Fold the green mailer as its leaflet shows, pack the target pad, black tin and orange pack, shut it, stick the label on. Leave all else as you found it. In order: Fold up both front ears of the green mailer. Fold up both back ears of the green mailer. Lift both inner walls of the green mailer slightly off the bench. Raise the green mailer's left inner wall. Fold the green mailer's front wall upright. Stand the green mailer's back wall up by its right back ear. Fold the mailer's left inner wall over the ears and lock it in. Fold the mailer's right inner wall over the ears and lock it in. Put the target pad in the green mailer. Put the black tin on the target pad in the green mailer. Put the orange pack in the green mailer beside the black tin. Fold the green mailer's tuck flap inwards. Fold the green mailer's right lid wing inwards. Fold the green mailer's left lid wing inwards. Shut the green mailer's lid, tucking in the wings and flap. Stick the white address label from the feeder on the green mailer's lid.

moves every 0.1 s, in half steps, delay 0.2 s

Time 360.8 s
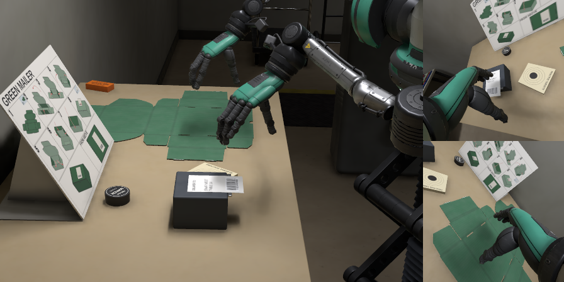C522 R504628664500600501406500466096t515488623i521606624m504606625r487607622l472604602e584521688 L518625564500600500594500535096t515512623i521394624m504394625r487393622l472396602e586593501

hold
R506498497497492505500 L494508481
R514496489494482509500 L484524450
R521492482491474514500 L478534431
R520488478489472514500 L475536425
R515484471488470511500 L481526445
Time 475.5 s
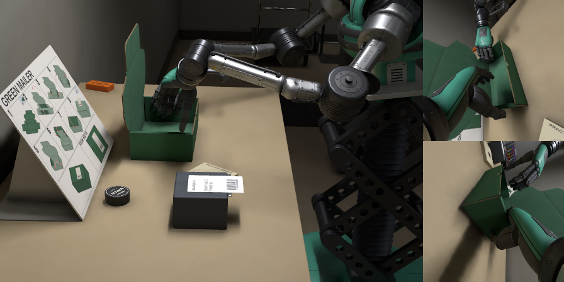C522 R468653678444582492492485401016t512541621i520572624m504573624r488575622l473577610e563624753 L483635625481598503528508404085t515503624i521403626m504403625r487403622l472402606e575607577

R544448526499526486500t502477501i501517500m500518500r500516500l500513497 L553438541515468493500
R559456541499530484500t501480500i501516499m500518500r500517500l500512496 L555438542515470493500
R565460552499532484500t501482499i500511499m500513500r500510500l499512494 L555440542515470493500
R563466553499530484500t500486498i500506499r500508500 L548448539513474493500
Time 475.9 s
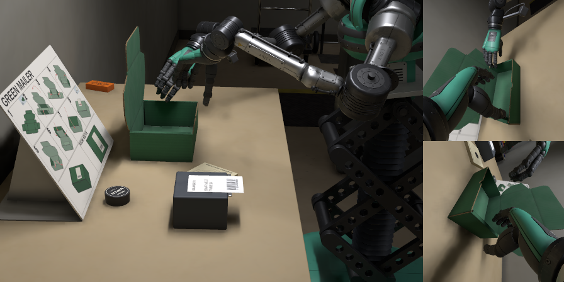C522 R476640683450587500474485405076t515505625i521597626m504596626r488596622l473595607e565625759 L495621634484598509550516415085t515503624i521403626m504403625r487403622l472402606e583602570

R554474546499526486500 L539456533511478494500
R532486528500516490500t500497499 L524474518507486496500
R510496510
R502500500
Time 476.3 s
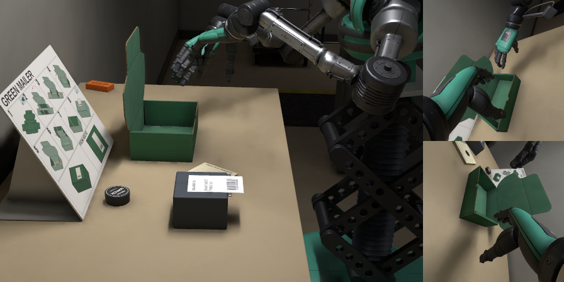C522 R489634693460591509453488413096t515488623i521606624m504606626r488607622l472602604e570627765 L505610642486598515565520427085t515503624i521403626m504403625r487403622l472402606e587597566

hold
hold
B503506505
B508517513
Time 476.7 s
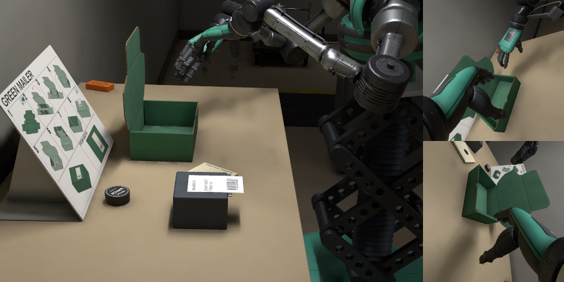C522 R489633694461592509452488413096t515488623i521606624m504606626r488607622l472602603e570627765 L505610642486598515566521428085t515503624i521403626m504403625r487403622l472402606e588597566

L497502494 B513531523
B517542532
B520550539
B522554542
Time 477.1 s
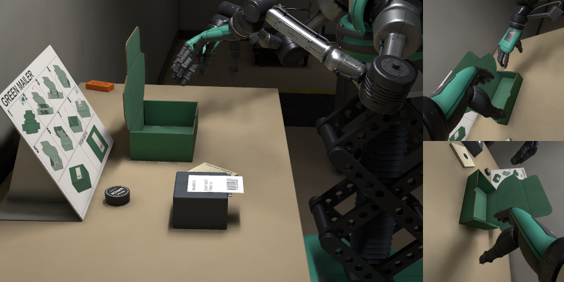C522 R485633679461592507457488411096t515488623i521606624m504606626r488607622l472602603e560627750 L503610628485598514570520431085t515503624i521403626m504403625r487403622l472402606e590598553

B522555542
B521552540
B518546535
B515536528
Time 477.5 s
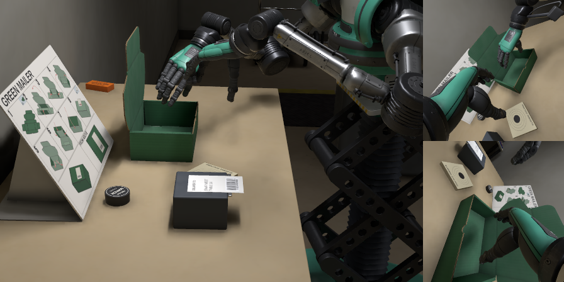C522 R477634637460592502468489406096t515488623i521606624m504606626r488607622l472603603e542627718 L501610588483598513578521441085t515503624i521403626m504403625r487403622l472402606e597598526

B510524519
B505511510
hold
hold
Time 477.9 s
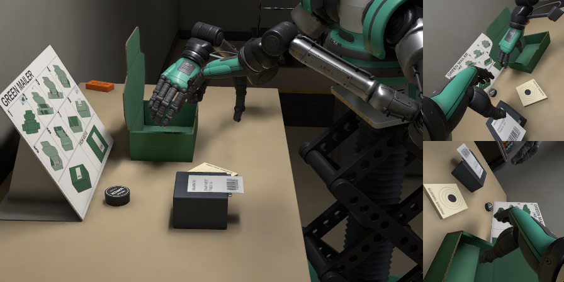C522 R475634611460592500475489404096t515488623i521606624m504606626r488607622l472603603e535627701 L503611564482598512582521447085t515503624i521403626m504403625r487403622l472402606e602598513

hold
hold
hold
hold
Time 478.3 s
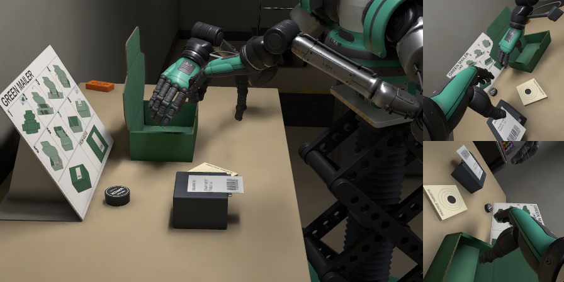C522 R475633613460592499475488404096t515488623i521606624m504606626r488607622l472603603e536627702 L503610566482598511582521447085t515503624i521403626m504403625r487403622l472402606e602598514

hold
hold
hold
R520508478501510496500
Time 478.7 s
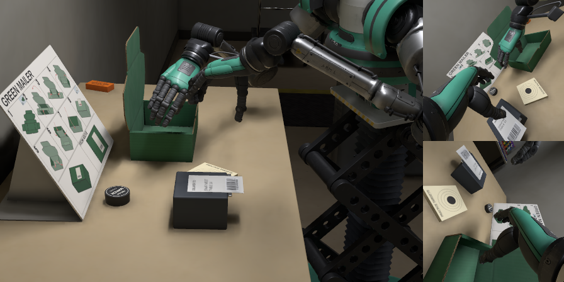C522 R475633612460592499475489404096t515488623i521606624m504606626r488607622l472603603e536627701 L503610565482598511582521447085t515503624i521403626m504403625r487403622l472402606e602598513

R542520455500520490500
R559526437501528485500
R568530430503530483500e499502443
R570534429503532485500e484488452
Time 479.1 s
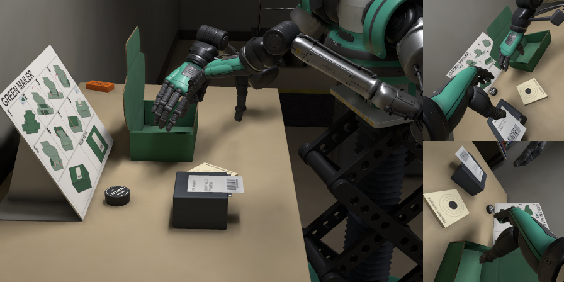C522 R479636607464593502468490406096t515488623i521606624m504606626r488607622l472603603e537629697 L503610565482598511582521447085t515503624i521403626m504403625r487403622l472402606e602598513

R563536437503532485500e496494448
R548540452502526487500
R533538469500520490500
R517524484501512494500
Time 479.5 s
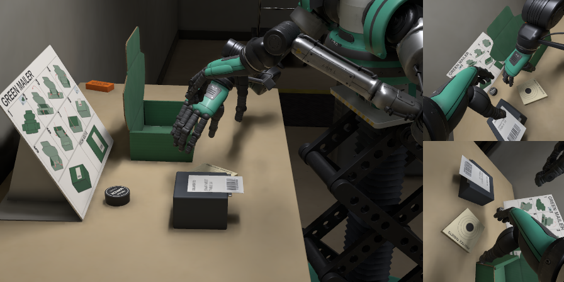C522 R495644592478597512444497417096t515488623i521606624m504606626r488607622l472603603e537629682 L503610565482598511582521447085t515503624i521403626m504403625r487403622l472402606e602598513

hold
R500500500
hold
hold
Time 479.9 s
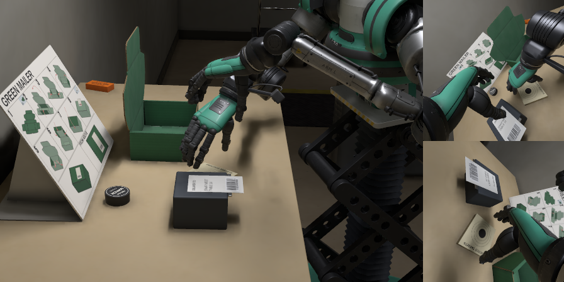C522 R499649589482597514438500422096t515488623i521606624m504606626r488607622l472603603e539630679 L503610565482598511582521447085t515503624i521403626m504403625r487403622l472402606e602598513

hold
R502496502
hold
hold
R500498500
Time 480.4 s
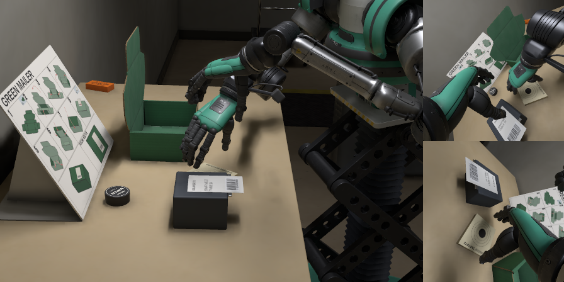C522 R499648589482597514438500422096t515488623i521606624m504606626r488607622l472603603e539630679 L503610565482598511582521447085t515503624i521403626m504403625r487403622l472402606e602598513

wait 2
Rt500499500i500501500
Rt500494498i500507497m500504498r500502499
Rt500486493i500514492m500512493r500508495l499505497
Rt500481488i500520487m500519487r500516490l499509494
Rt502483487i500518487m500519486r500517488l498516486
Rt502490490i500512489l498516485
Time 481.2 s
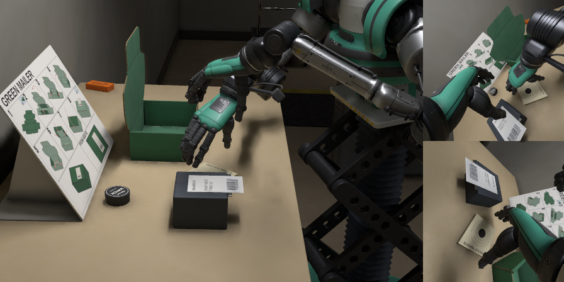C522 R499648589482597514438500422096t515474616i521619618m504618619r488615617l471608600e539630679 L503610565482598511582521447085t515503624i521403626m504403625r487403622l472402606e602598513

Rt500496495i500505494m500506495r500508493
Rt497499498r500506495
Rt498499499l500503496
R500504500t500504505i500494505m500494505r500495504l502495505
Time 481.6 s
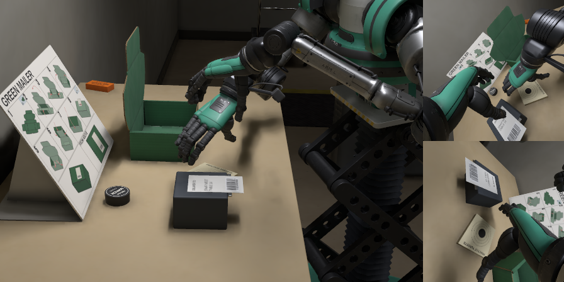C522 R499648589482597514438500422096t515464607i521629608m504630609r488629606l469624585e539630679 L503610565482598511582521447085t515503624i521403626m504403625r487403622l472402606e602598513

R500514500t501504505i500495505m500494505r500494505
R500522500t500504504i500495505m500494505r500494505l501495506
R502524500t500504502i500494504m500495504r500495504l500494505
R502526500t500504502i500493505m500495504r500495504l500495505
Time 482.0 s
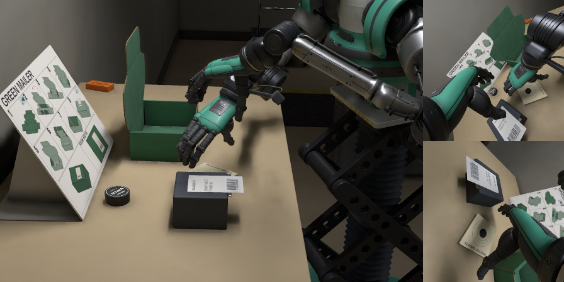C522 R499651589482597514438500422096t515468611i521624612m504624614r488625610l472617593e540631680 L503610565482598511582521447085t515503624i521403626m504403625r487403622l472402606e602598513

R500526500500502500500i500493505m500494504r500495504
R500526500t500503502i500495504m500494504r500494504l500495504
R500526500i500494504m500495504r500494504l500495503
R500524500t500502501i500493504m500495503r500494503l500496503
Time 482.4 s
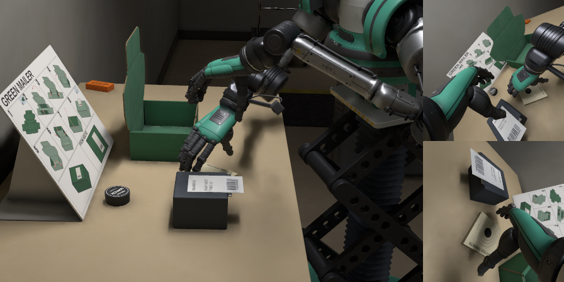C522 R499657589482597514437500422096t515472614i521616618m504617619r488618615l472611598e541632681 L503610565482598511582521447085t515503624i521403626m504403625r487403622l472402606e602598513

R500524500t500503502i500492504m500494503r500495503l500496503
R500518500t500504503i500493504m500494503r500495503l500496503
R500508500t500504503i500494503m500495503r500496503l500495503
Rt500505503m500495502r500495502l500496502
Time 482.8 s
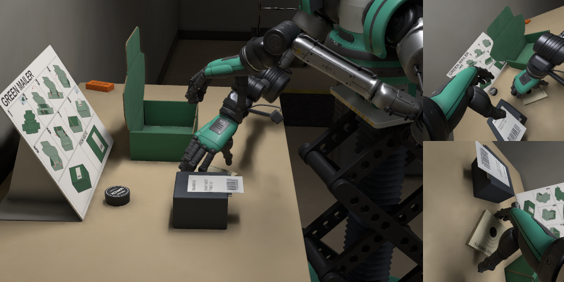C522 R499662589482597514437500422096t515477617i521607623m504610623r488611619l472605602e542633681 L503610565482598511582521447085t515503624i521403626m504403625r487403622l472402606e602598513

Rt500505502i500501499m500495501r500494501
Rt500506503i500502499m500495500r500494501l500501500
Rt500505503m500494500r500494500
Ri500502499m500494500r500495500
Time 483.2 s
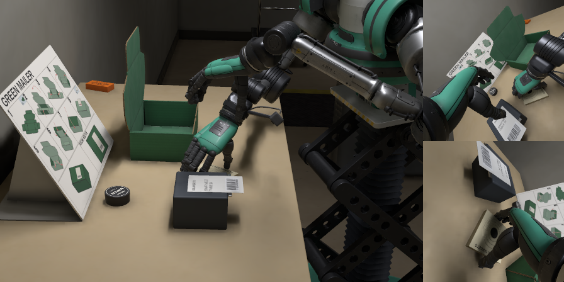C522 R499662589482597514437500422096t515483620i521606624m504604625r488604622l472602604e543633681 L503610565482598511582521447085t515503624i521403626m504403625r487403622l472402606e602598513

Rt500505502m500494501r499495500
Rt500506502m500499500r499495500l500499500
Rt500506502i500498501m500498500r500499500l500496502
Rt500512503i500495502m500496500
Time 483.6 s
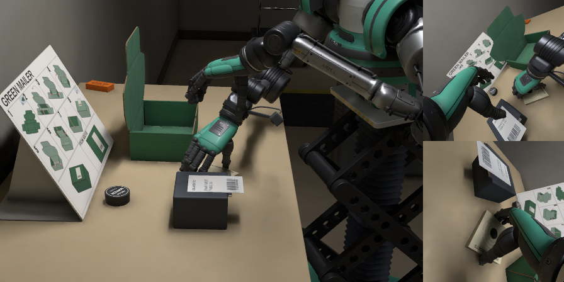C522 R499662589482597514437500422096t515486622i521608623m504600625r487598621l472602603e543633681 L503610565482598511582521447085t515503624i521403626m504403625r487403622l472402606e602598513

Rt499517504i500492503m500494501
Rr500497501
Rt499518504i500491503m500487500r501495501l500497502
Rm501486500l500496502
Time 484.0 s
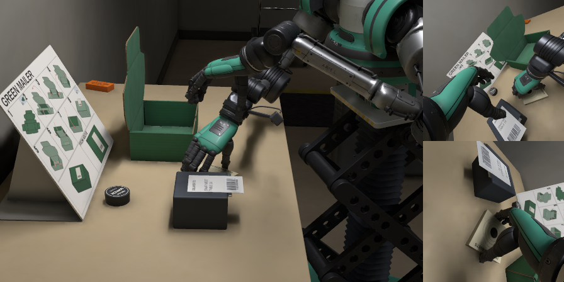C522 R499662589482597514437500422096t515490624i521603625m504601625r487600621l472599605e543633681 L503610565482598511582521447085t515503624i521403626m504403625r487403622l472402606e602598513

Rr501496501
Rt499519504i500493502m501488500
R500492502
R500472502r500498500
R495446505
